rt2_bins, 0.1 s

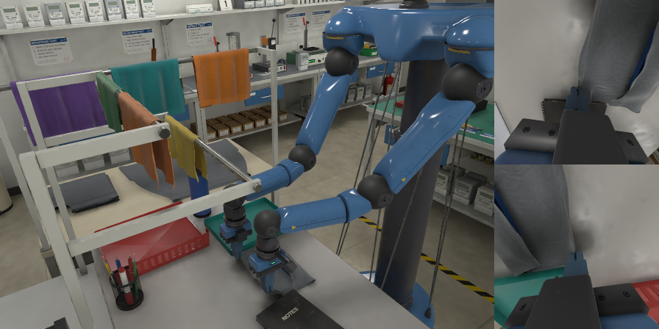R 598 -145 38, 1 0 -100, 100 -5 1, 2. L 608 36 40, 3 0 -100, -100 5 -3, 2. Base. Camera 1057 674 834, -48 -76 -45, -83 56 -5

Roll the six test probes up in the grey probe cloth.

0 125 129 133 128 124 127 254 126 128 133 128 127 128 241 128 128 128
